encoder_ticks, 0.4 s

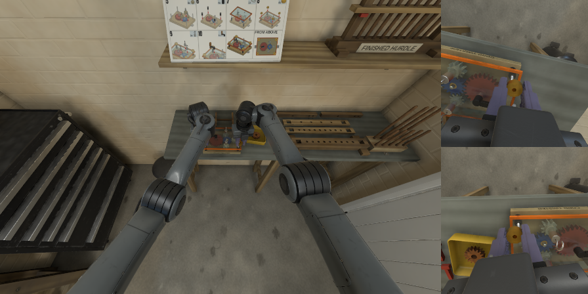R joints 71 -6 -7 17 -61 -85 -120, 677 -104 89, 0 0 -100, -15 99 0, 24. L joints 61 -15 -13 33 44 -96 158, 678 86 89, 0 0 -100, -3 100 0, 25. Torso joints 667. Base. Head 0 56. Camera 231 0 708, 56 0 -83, 0 -100 0
2853,1984,1970,2237,1359,1081,678,24,2737,1875,1898,2426,2545,953,3843,25,667,0,0,2048,2047,2686

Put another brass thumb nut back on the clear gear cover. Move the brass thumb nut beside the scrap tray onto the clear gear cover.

2859,1978,1957,2226,1354,1094,578,15,2752,1863,1900,2396,2575,967,3860,15,666,0,0,2048,2047,2686
